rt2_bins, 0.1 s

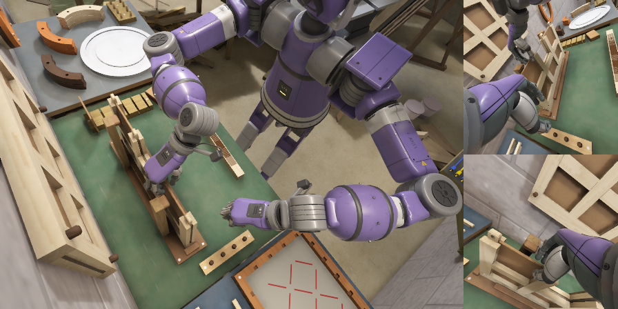R 545 5 269, 0 3 -100, 98 -18 -1, 20, tips 15 29 124, 24 64 125, 6 64 125, -10 40 65. L 453 203 252, 0 -1 -100, -51 86 0, 44, tips 15 -17 124, 24 -76 125, 7 -76 125, -10 -40 66. Base. Camera 689 253 927, -45 -26 -85, -70 70 15

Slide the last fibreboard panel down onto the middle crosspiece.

0 123 128 141 128 128 128 203 128 129 128 128 127 128 128 128 128 128 128 128 128 128 128 128 128 128 137 128 128 128 128 128 128 128 128 128 128 128 128 128 128 128
